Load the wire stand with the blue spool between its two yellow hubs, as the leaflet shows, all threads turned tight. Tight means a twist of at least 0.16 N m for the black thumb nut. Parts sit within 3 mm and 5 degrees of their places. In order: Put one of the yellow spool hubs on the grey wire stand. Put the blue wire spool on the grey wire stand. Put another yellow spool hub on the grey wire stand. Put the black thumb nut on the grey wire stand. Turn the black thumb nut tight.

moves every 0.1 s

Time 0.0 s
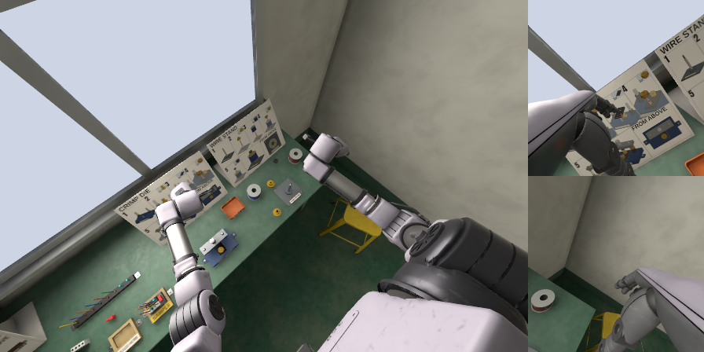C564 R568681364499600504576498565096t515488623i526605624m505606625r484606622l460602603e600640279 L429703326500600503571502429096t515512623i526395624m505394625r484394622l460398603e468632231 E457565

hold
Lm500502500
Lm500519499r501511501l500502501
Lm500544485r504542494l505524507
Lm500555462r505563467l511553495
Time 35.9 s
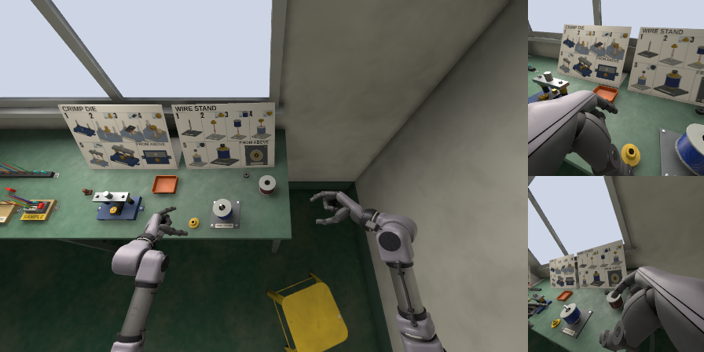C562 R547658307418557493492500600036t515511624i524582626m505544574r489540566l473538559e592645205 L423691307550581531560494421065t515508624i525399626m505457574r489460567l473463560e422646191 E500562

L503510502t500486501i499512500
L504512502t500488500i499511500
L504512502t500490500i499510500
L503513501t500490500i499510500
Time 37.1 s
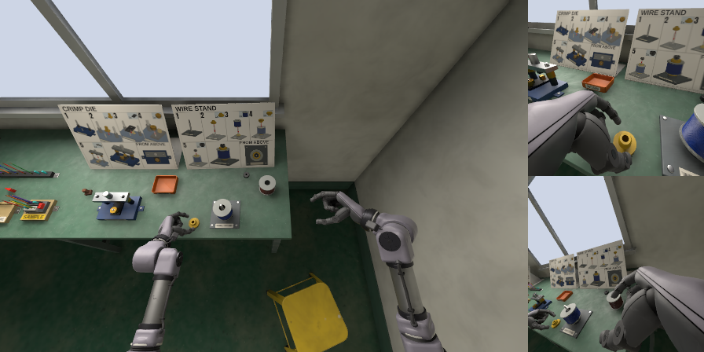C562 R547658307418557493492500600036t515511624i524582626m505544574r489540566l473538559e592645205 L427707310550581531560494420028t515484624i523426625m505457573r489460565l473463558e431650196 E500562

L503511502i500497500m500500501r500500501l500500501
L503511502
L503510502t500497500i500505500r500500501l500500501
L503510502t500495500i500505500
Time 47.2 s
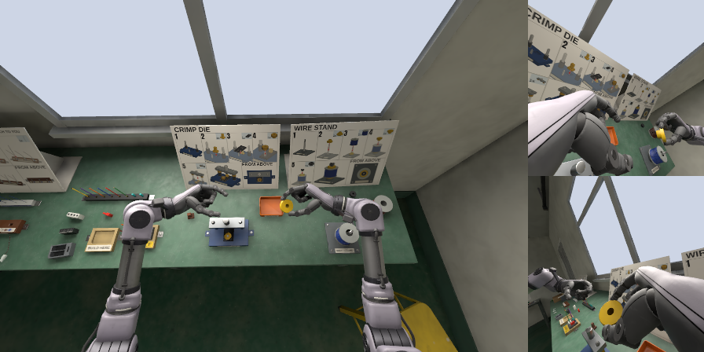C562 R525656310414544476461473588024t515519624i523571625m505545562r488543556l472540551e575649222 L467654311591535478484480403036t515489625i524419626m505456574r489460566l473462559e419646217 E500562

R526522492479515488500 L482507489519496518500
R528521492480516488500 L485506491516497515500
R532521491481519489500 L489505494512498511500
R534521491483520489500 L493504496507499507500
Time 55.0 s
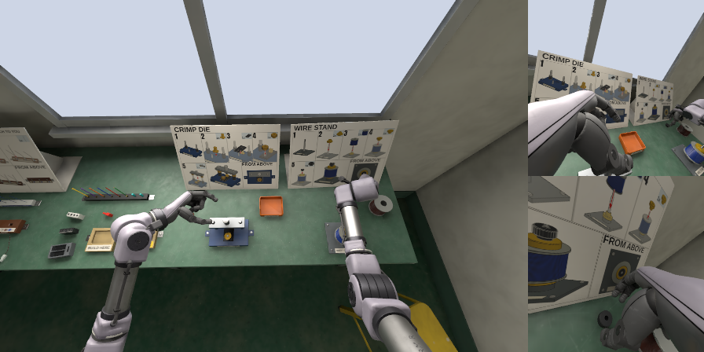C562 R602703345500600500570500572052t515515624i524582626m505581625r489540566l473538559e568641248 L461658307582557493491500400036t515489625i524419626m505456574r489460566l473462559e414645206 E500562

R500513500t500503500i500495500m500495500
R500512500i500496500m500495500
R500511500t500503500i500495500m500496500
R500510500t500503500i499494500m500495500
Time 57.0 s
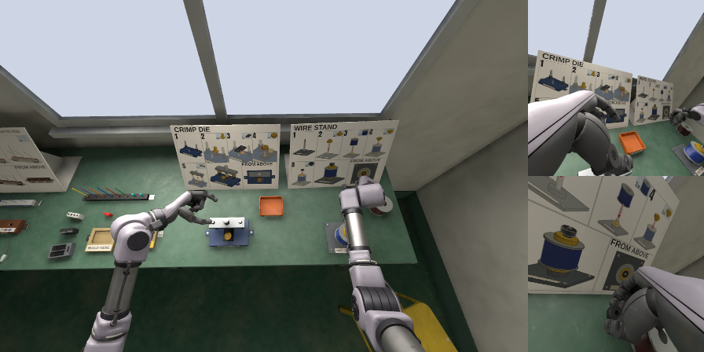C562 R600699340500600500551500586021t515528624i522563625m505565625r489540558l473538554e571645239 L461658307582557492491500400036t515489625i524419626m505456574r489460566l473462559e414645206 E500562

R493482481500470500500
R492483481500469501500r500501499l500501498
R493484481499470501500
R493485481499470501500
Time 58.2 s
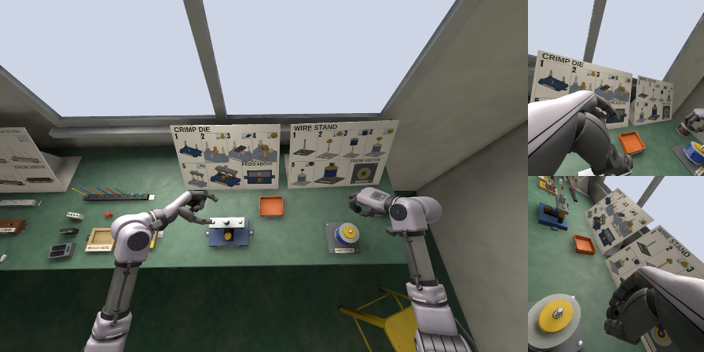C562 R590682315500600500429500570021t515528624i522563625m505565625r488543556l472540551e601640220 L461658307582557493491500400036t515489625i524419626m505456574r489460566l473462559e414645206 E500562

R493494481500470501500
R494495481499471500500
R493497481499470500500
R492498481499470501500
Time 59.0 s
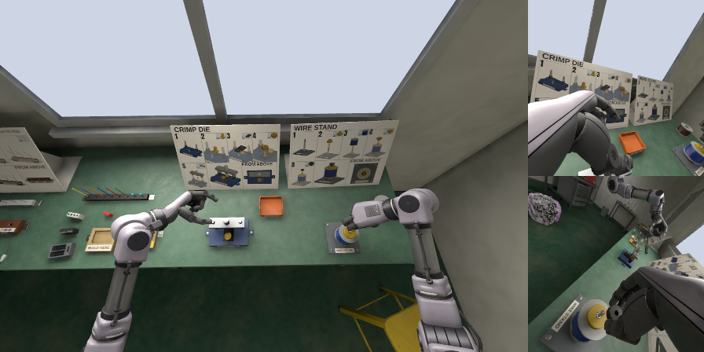C562 R583680299500600501400500493021t515528624i522563625m505565625r488543556l472540551e601639224 L461658307582557493491500400036t515489625i524419626m505456574r489460566l473462559e414645206 E500562

R497501492499487500500
R498500496499492500500
hold
hold
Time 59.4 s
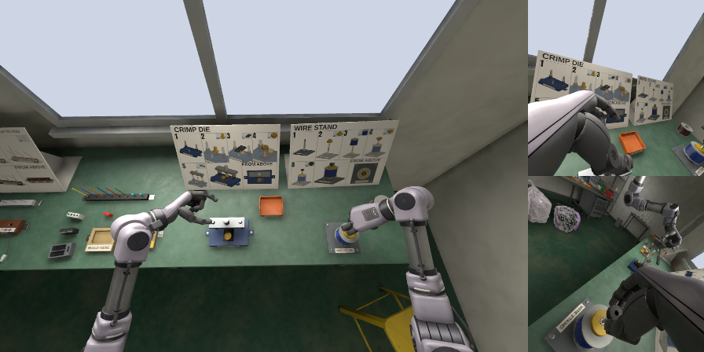C562 R583680296500600500402500479021t515528624i522563625m505565625r488543556l472540551e599640226 L461658307582557493491500400036t515489625i524419626m505456574r489460566l473462559e414645206 E500562

R500500500
hold
R501501499
R502502499
R502504499
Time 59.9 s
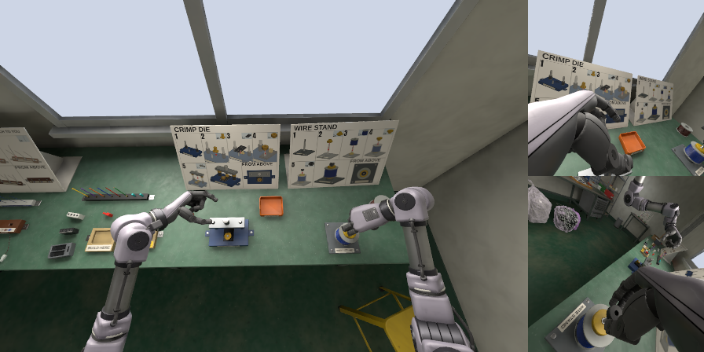C562 R583680296500600500402500479021t515528624i522563625m505565625r488543556l472540551e599640226 L461658307582557493491500400036t515489625i524419626m505456574r489460566l473462559e414645206 E500562

R502505500
R501505500
R500504500
R500505500
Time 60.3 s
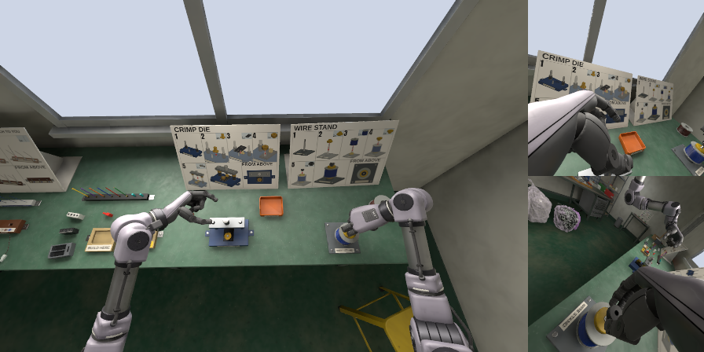C562 R583683296500600500402500480021t515528624i522563625m505565625r488543556l472540551e598640225 L461658307582557493491500400036t515489625i524419626m505456574r489460566l473462559e414645206 E500562

R500505500
R500505500
R500505500
R500505500
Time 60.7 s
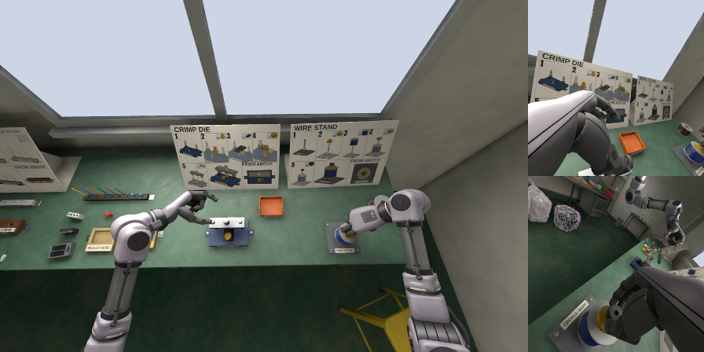C562 R583685296500600500402500480021t515528624i522563625m505565625r488543556l472540551e597641225 L461658307582557493491500400036t515489625i524419626m505456574r489460566l473462559e414645206 E500562

R500504500
R500503500
hold
R500500500
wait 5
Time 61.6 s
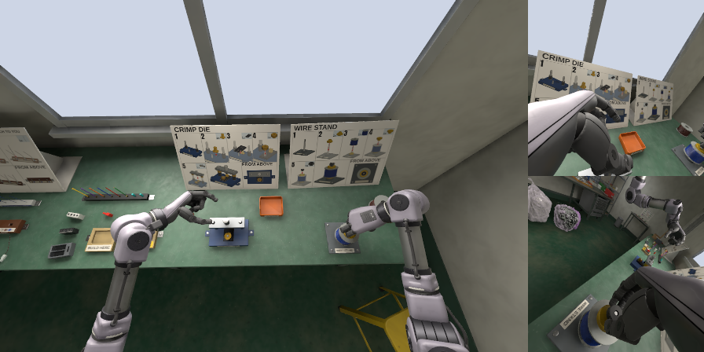C562 R583686296500600500402500480021t515528624i522563625m505565625r488543556l472540551e597641226 L461658307582557493491500400036t515489625i524419626m505456574r489460566l473462559e414645206 E500562

R500500499500523500500t501509498i500496499m500495498
R499501500500547499500t500503500i500499500m500498500
R499501499500556500500t499500500i500499500m500500501
R499500500501556500500i500499500m500499500
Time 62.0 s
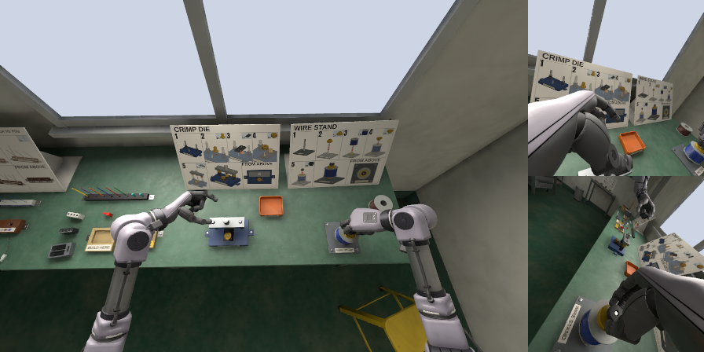C562 R583686296501600499405501532023t514527624i522564626m505566626r488543556l472540551e604639212 L461658307582557492491500400036t515489625i524419626m505456574r489460566l473462559e414645206 E500562

R499501501501557500500t501501500
R499501502501557500500
R499500502501557500500
R499500502501556500500m500498499
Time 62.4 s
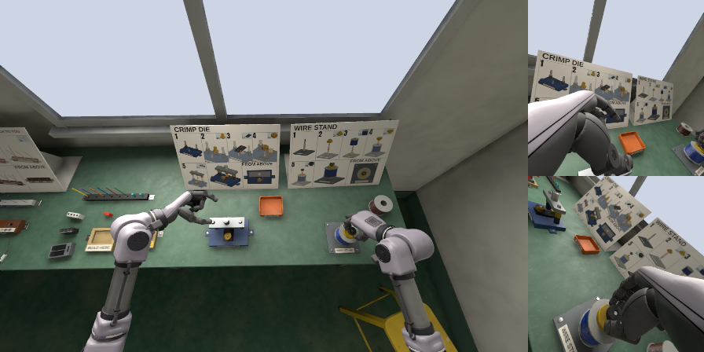C562 R582686297499600499461501592024t515526625i522564626m505566626r488543556l472540551e593644195 L461658307582557492491500400036t515489625i524419626m505456574r489460566l473462559e414645206 E500562

R500501502501556499500t501502499i500498499
R500501502500557499500t501503499m500498499
R500500502500557499500m500498499
R500500502499557498500t501504499
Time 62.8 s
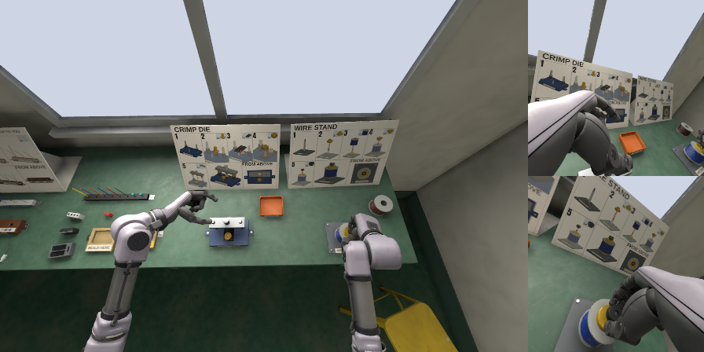C562 R583686298498600500541501591024t515526624i522563625m505565625r488543556l472540551e562651196 L461658307582557493491500400036t515489625i524419626m505456574r489460566l473462559e414645206 E500562

R500500502499557498500r500497510l501497509
R501500502499555499500t501509498i500496499m500497499r500498508l501498507
R502500501499557499500t501513497i500494498m500494498r500499504l500499503
R502500501499557499500t501511498i500495499m500495499r500501497l500501498
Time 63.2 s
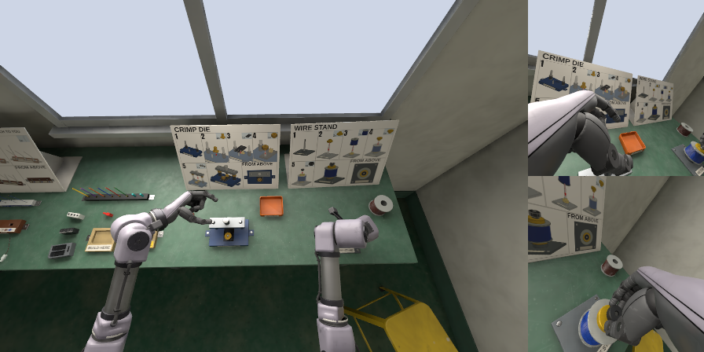C562 R583686298499600500595501531022t514526624i522562625m505564625r489540563l473538557e546651211 L461658307582557493491500400036t515489625i524419626m505456574r489460566l473462559e414645206 E500562

R502499501499557499500t501503500i500499500m500499500r500500498l500500498
R501499500499549499500t501499500i500502500m500501500
R500499500499510499500t501499500i500502500m500501500
R498500500499468500500t500498500i500503500m500501500
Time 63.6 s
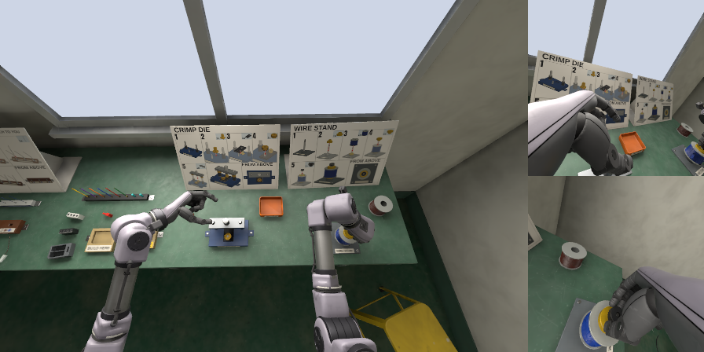C562 R584686299500600501597500476024t515526624i522563625m505566625r489540561l473538555e546649224 L461657308582557493491500400036t515489625i524419626m505456574r489460566l473462559e414645205 E500562

R497501497499448500500t500498500m500501500
R497500498500444499500t500496500i500504500m500504500
R498500500500444500500t500496500i500504501m500504500
R499500499500444500500t500498500i501506500m500504500r500500502l500500502
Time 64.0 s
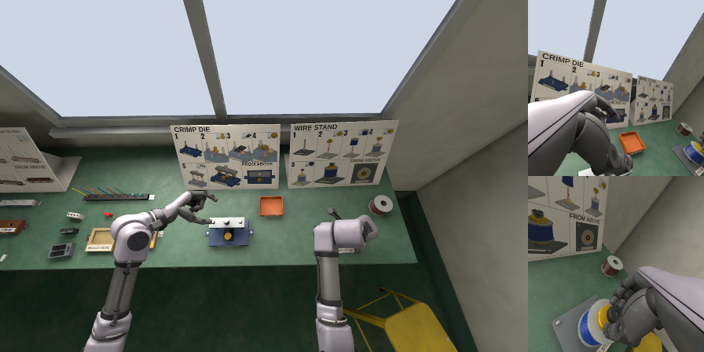C562 R583686298500600499586501551031t515522624i522567625m505569625r489540561l473538555e547651207 L461658307582557492491500400036t515489625i524419626m505456574r489460566l473462559e414645206 E500562

R499499499501443500500r500500503l500500503
R499499498501443500500r500500504l500500503
R499499498501444501500l500500502
R499499498501444501500l500500502
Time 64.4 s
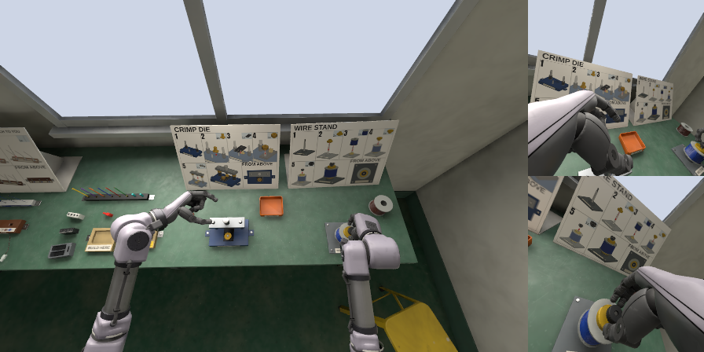C562 R582686297501600499519500598035t515521624i523571625m505571625r489540565l473538558e568651195 L461658307582557492491500400036t515489625i524419626m505456574r489460566l473462559e414645206 E500562

R500500498500443501500
R500500498500443501500
R501499498500444502500
R502499498499443502500t500502500i500499500m500498500
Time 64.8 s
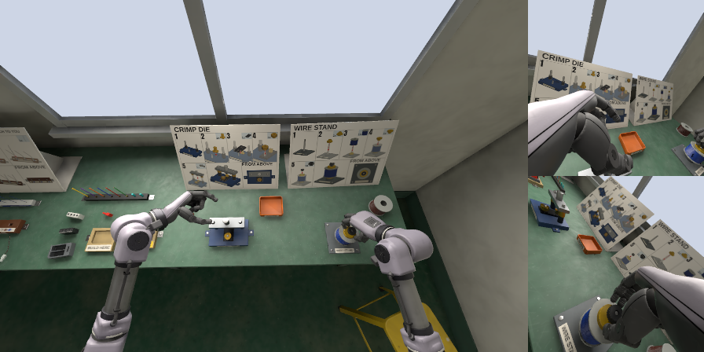C562 R582686296501600500440501580035t515521624i523571625m505571625r489540565l473538560e598642198 L461658307582557493491500400036t515489625i524419626m505456574r489460566l473462559e414645206 E500562

R502499499499443501500t500505500i500496500m500495500
R501499500500444501500m500495500
R501499500500444502500t500504500i500496500m500495500
R502499500499450502500t501500500i500501500m500499500
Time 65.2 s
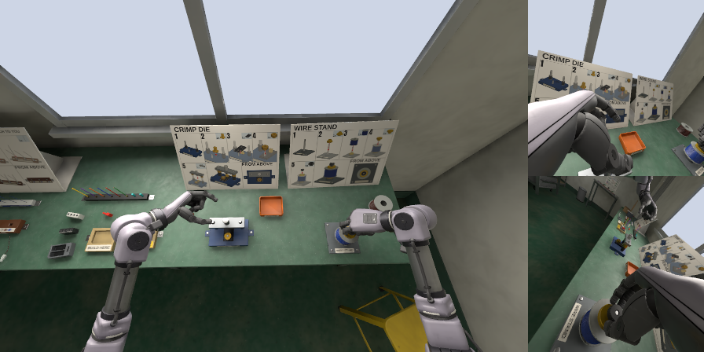C562 R583686296501600501401501510026t515526624i522568625m505567626r489540565l473538560e602640217 L461658307582557493491500400036t515489625i524419626m505456574r489460566l473462559e414645206 E500562

R500499500499489501500t501504499i500499500m500498499l500500499
R498500499499531500500t501509498i500497499m500495498r500500497l500500497
R499501497499552500500t501514497i500494499m500494498
R498500499500556500500m500494498r500500497
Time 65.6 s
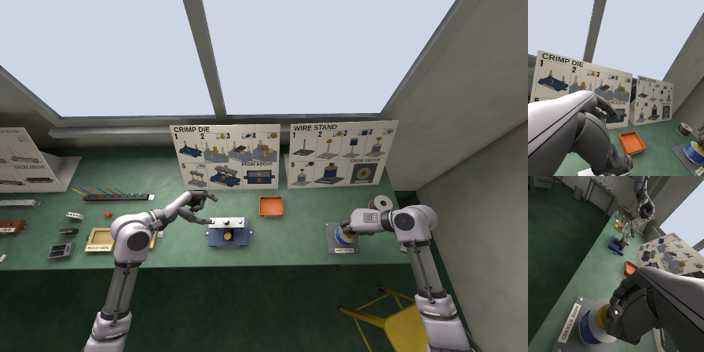C562 R583686296501600499406501533022t515529624i522566625m505567625r489540563l473538557e604639211 L461658307582557492491500400036t515489625i524419626m505456574r489460566l473462559e414645206 E500562

R498500502500556500500i500495499m500491497r500500497l500500498
R498500502501557500500t501511497m500490497l500500498
R498500502502558500500t501512497i500495499r500500497l500500498
R499500503501556500500r500501497l500500498
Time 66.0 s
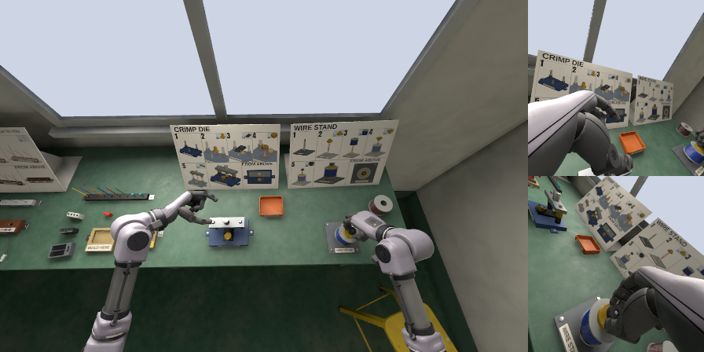C562 R583686297500600499460501592021t515529624i522564625m505565625r489540560l473538555e593644195 L461658307582557492491500400036t515489625i524419626m505456574r489460566l473462559e414645206 E500562

R499500503501557500500
R500500503500557499500t501512497i500497499m500493497r500501498l500501498
R501500503500556499500t500511497i500498499m500494498r500501498l500501498
R501500503500556498500t500509498i500499500
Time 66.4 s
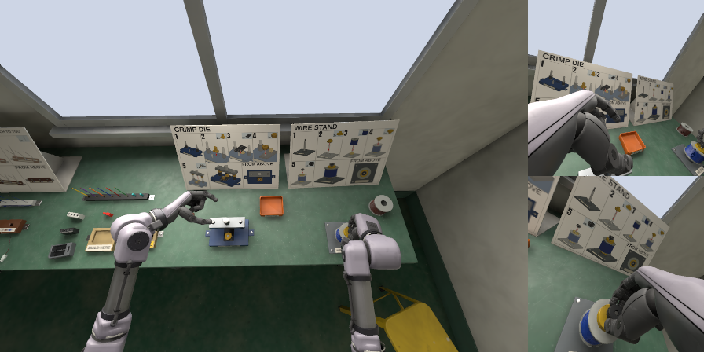C562 R583686297498600500541501591022t515528624i522564624m505565625r488542557l473539553e562651196 L461658307582557493491500400036t515489625i524419626m505456574r489460566l473462559e414645206 E500562

R501500502500557498500m500495499r500501499l500501498
R502500502499556499500m500495498r500501499
R502500502499557499500l500501499
R502500501499556499500t501507499i500499500m500496499
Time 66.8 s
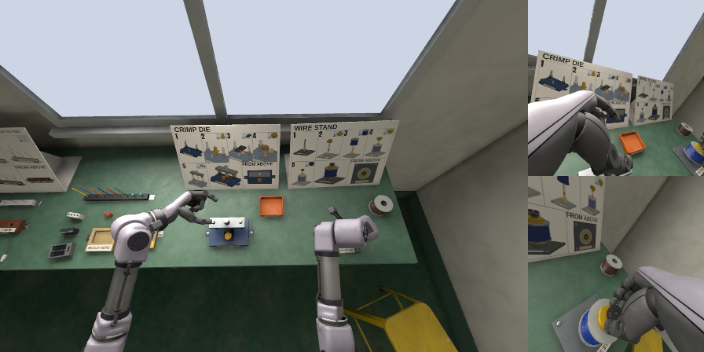C562 R583686298499600500595501530022t514528624i522564625m505565625r488543556l472540551e546651211 L461658307582557493491500400036t515489625i524419626m505456574r489460566l473462559e414645206 E500562

R502500501500556499500t500503500i500500499m500499500
R502499500499550499500t501500500i500501500m500500501r500499501l500499501
R501499500499510499500t501500500m500501500
R499500501499469499500t501499500i500502501
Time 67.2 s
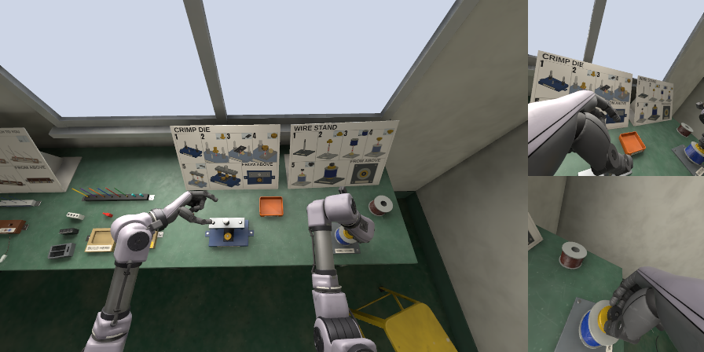C562 R584685298500600501597500476025t514526625i522565625m505566626r488542556l472539551e546649224 L461657308582557493491500400036t515489625i524419626m505456574r489460566l473462559e414645205 E500562

R498501498499449500500i500502500m500501499
R498500498500444500500t499497500i500503500m500503500
R499499500501443500500t499495499i500505500m500506500r500499502l500500502
R498500499501443500500t500496499m500505500r500499505l500499505
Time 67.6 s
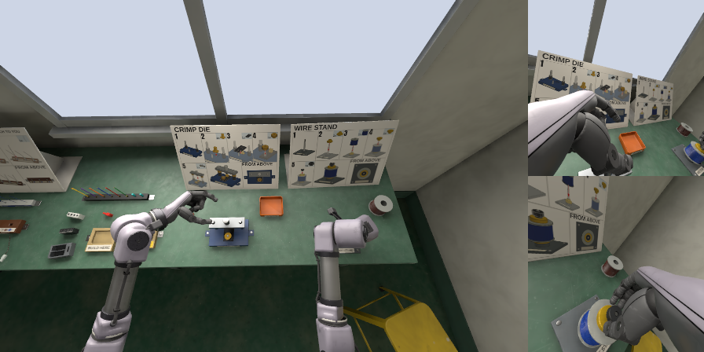C562 R583686298500600499586501552031t515524625i522568625m505569625r488542557l473539552e547651207 L461657307582557492491500400036t515489625i524419626m505456574r489460566l473462559e414645206 E500562

R498500498501443500500t500498500r500498506
R499499498501443500500i500502500r500499506l500499505
R500499499501445501500r500499505
R500499499500444501500m500499500
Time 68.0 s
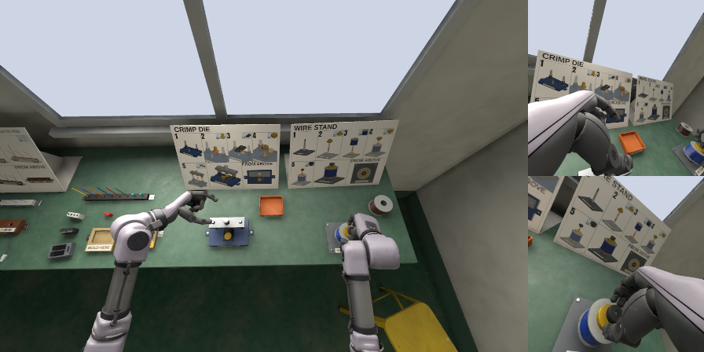C562 R582686297501600499519500598036t515521625i523572625m505572625r489540564l473538558e568651195 L461658307582557492491500400036t515489625i524419626m505456574r489460566l473462559e414645206 E500562

R500499498500443501500l500500501
R500499498500443502500l500500501
R501499498500444502500
R501499498500444502500t500503500i500499500m500498500
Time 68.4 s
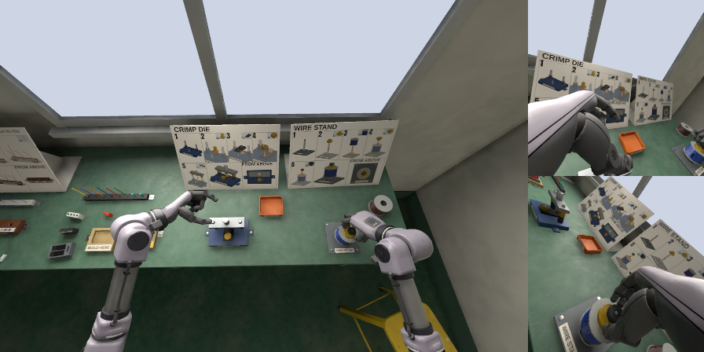C562 R582686296501600500440501580036t515521625i523572625m505572625r489540566l473538559e598642198 L461658307582557493491500400036t515489625i524419626m505456574r489460566l473462559e414645206 E500562

R502499499500443501500t500506500i500496500m500495500
R502499500499443501500m500495500
R502499500499444501500t500505500i500496500m500495500
R501499500499447502500i500496500m500500499
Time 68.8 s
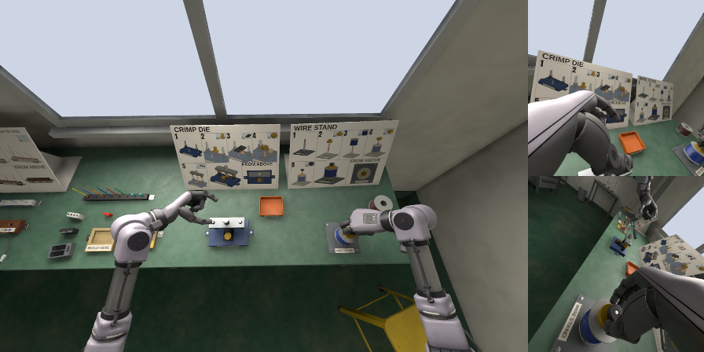C562 R583686296501600501400501510026t515527625i522568625m505567626r489540566l473538559e602640217 L461658307582557493491500400036t515489625i524419626m505456574r489460566l473462559e414645206 E500562

R501499500499466501500t501504499i500499500m500498499
R500499500t501509497i500498499m500495498r500501498l500500498
R500499499499498500500t501514496i500496499m500493498r500500497
Rl500500497
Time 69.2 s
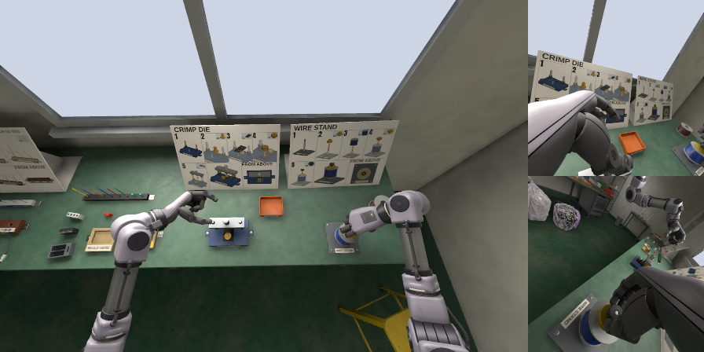C562 R584686296500600500402500480022t515529624i522565624m505567625r489540564l473538558e597641225 L461658307582557493491500400036t515489625i524419626m505456574r489460566l473462559e414645206 E500562

Rt501513496i500496499m500492497r500500497
R499500500t501514496r500500497l500500498
Rl500500498
R499501500500503500500m500492498r500500497l500500498
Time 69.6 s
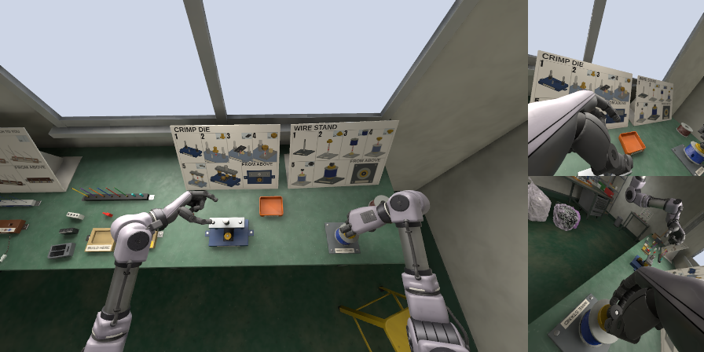C562 R584686296500600500402500481021t515529624i522564624m505566625r489540560l473538555e597641225 L461658307582557493491500400036t515489625i524419626m505456574r489460566l473462559e414645206 E500562

R499501500500523500500
R498501500500544500500r500501497l500501498
R498501500500554500500
R498501501500557500500
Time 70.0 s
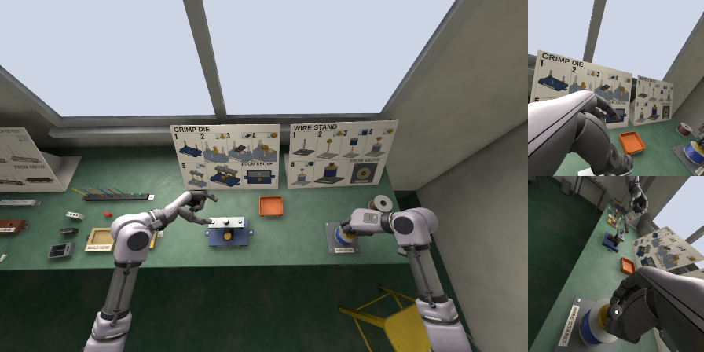C562 R583686296501600499409501542021t515529624i522564624m505566625r488541557l473539553e604639212 L461658307582557492491500400036t515489625i524419626m505456574r489460566l473462559e414645206 E500562

R497501501501557500500r500501499l500501498
R498501502501556500500
R498501502501556500500
R499501503501556499500t502513497r500501499l500501499
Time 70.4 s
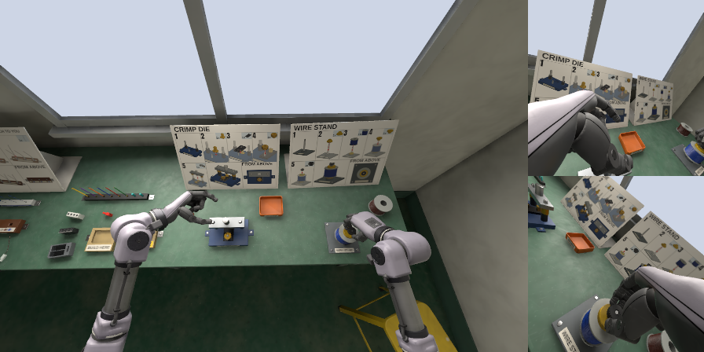C562 R582686297499600499461501592021t515529624i522564624m505566625r488542557l472539551e593644195 L461658307582557492491500400036t515489625i524419626m505456574r489460566l473462559e414645206 E500562

R499501503501556499500
R500500503500557499500
R501501503500557499500t501513497i500498500m500494498
R501501503500556498500t500512497i500499500
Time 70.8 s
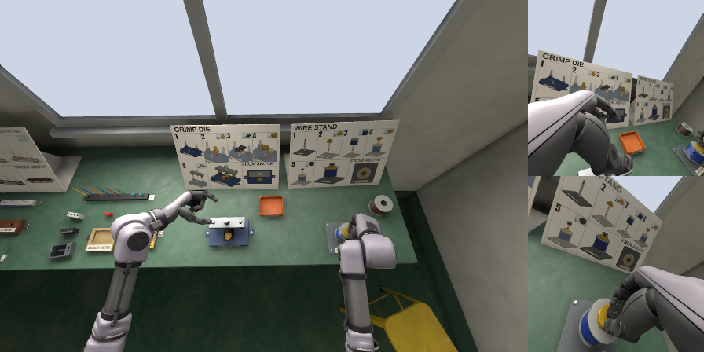C562 R583686298498600500550501587022t516528625i522564624m505565625r488543556l472540551e562651196 L461658307582557493491500400036t515489625i524419626m505456574r489460566l473462559e414645206 E500562

R501500503499557498500t500511497m500495498
R502500502499557499500t500510498m500496499
R502501502499557499500t501509498i500501500
R502501501499557499500t501507498m500497499
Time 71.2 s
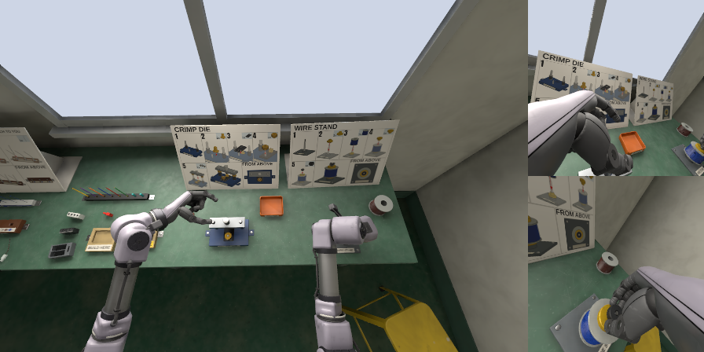C562 R583686298499600500598501521023t514528625i522564624m505566625r488543556l472540551e546651211 L461658307582557493491500400036t515489625i524419626m505456574r489460566l473462559e414645206 E500562

R503500501499557499500t500503499i500500501m500499499
R503500500499549499500t501500500i500499500m500501500
R501500501499510499500t501500500i500500499
R499500500499468499500t501500500i500501499m500501500
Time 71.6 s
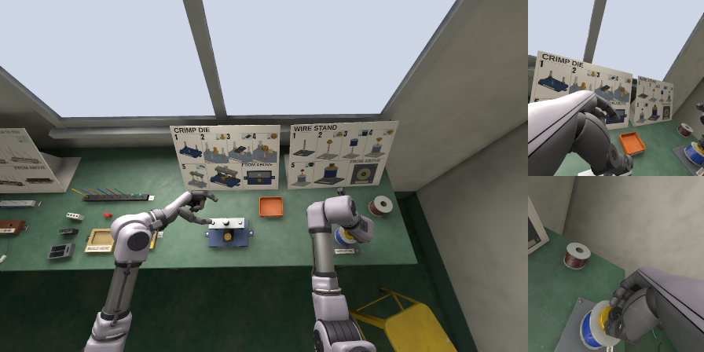C562 R584686299500600501598500483024t515526624i522564624m505567625r488543556l472540551e546649224 L461657308582557493491500400036t515489625i524419626m505456574r489460566l473462559e414645205 E500562

R497501497499449500500t500499500i500502500m500501500
R497501498499443500500t499497500i500504501m500503500
R499500500500444499500t500495500i500505501m500505500r500499503l500499502
R499499499501444500500i500505501m500504500r500498506l500499504
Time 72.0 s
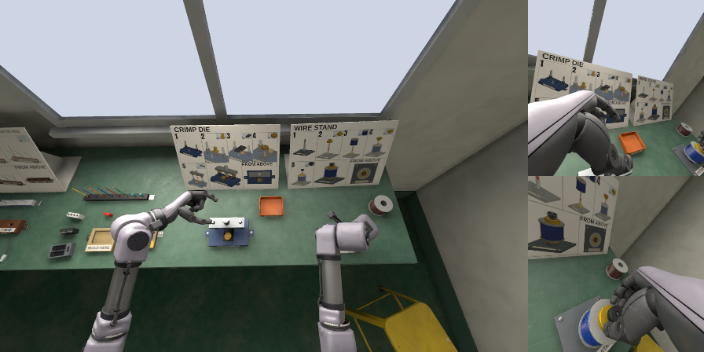C562 R583686298500600499586501552030t515524625i522568625m505570625r488542556l472540551e547651207 L461657307582557492491500400036t515489625i524419626m505456574r489460566l473462559e414645206 E500562

R499499497501443500500t500498500m500502500r500498508l500499504
R500499498501443500500i500502500l500499505
R499500499501444500500r500499504l500499504
R499500498500444501500i500501500l500499504
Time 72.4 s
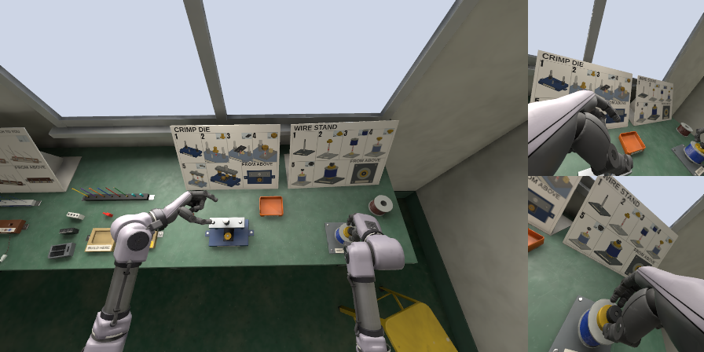C562 R582686297501600500510500600035t515522625i523571625m505572625r489540565l473538557e568651195 L461658307582557492491500400036t515489625i524419626m505456574r489460566l473462559e414645206 E500562

R500500497500443501500r500500502
R501499498500442501500
R502499498500443501500
R501499498500444501500t500502500i500499500m500499500
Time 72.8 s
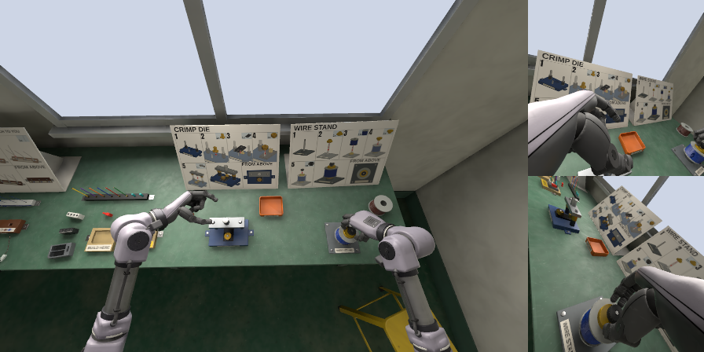C562 R583686296502600500432501573035t515522625i523572625m505572625r489540566l473538559e598642198 L461658307582557493491500400036t515489625i524419626m505456574r489460566l473462559e414645206 E500562

R502499499499445501500t500506500i500495500m500495500
R502500499499443501500
R502499500499442502500t500505500i500495500m500495500
R502499500499450502500i500499500m500499500
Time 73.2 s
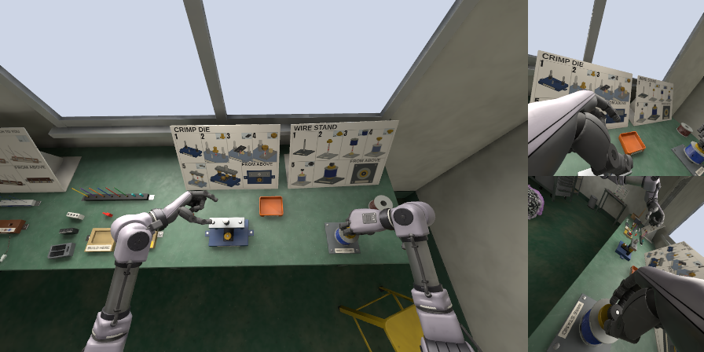C562 R583686296500600501400500501025t515527625i522566625m505567625r489540566l473538559e602640217 L461658307582557493491500400036t515489625i524419626m505456574r489460566l473462559e414645206 E500562

R500499500499489501500t501507498i500497499m500497499r500500498l500500499
R499500500499530500500t501512497i500495499m500495498r500500497l500500497
R499501498499551500500t501514496i500495499m500494498r500500497
R498500500500556500500t502514497i500494499m500493498r500500497
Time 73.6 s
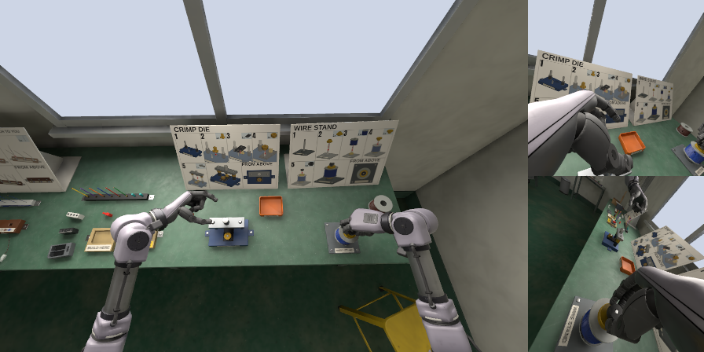C562 R583686296501600499410501543022t514529624i522565625m505567625r489540563l473538556e604639211 L461658307582557493491500400036t515489625i524419626m505456574r489460566l473462559e414645206 E500562

R497500501500556500500r500500497l500500498
R497500501501556500500t503513497l500500498
R498500502501557500500t503511497i500496499m500495498r500500497l500500498
R498500502501557500500t502508498i500498499m500496499l500501498
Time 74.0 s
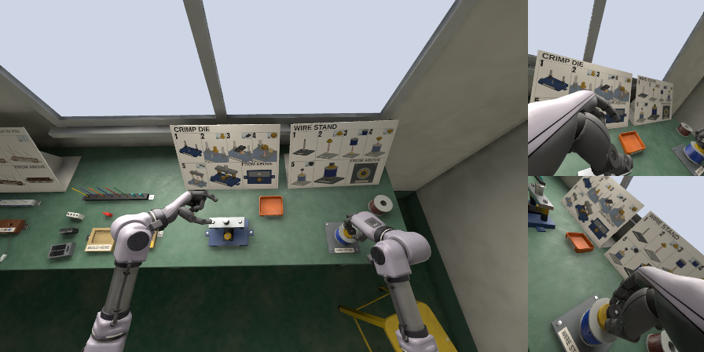C562 R583686297499600499470501595022t515528625i522564625m505566625r489540560l473538554e593644195 L461658307582557492491500400036t515489625i524419626m505456574r489460566l473462559e414645206 E500562

R499500503501556499500t502506498m500497499r500501497l500501498
R499500503500556499500t502505499i500499500m500498500
R500500503500556499500r500501500
R500500503500556498500t502509498i500498500m500497499
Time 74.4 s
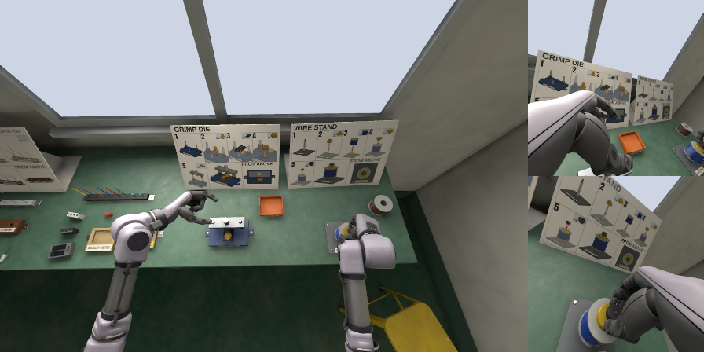C562 R583686297499600500550500586023t515527625i522564625m505565625r488541558l473539553e562651196 L461658307582557493491500400036t515489625i524419626m505456574r489460566l473462559e414645206 E500562

R500500503499556498500r500501500l500501500
R501500503499557499500t501508498m500498499
R502500503499558499500t502507498i500499499
R502499502499557499500t501505499m500499500
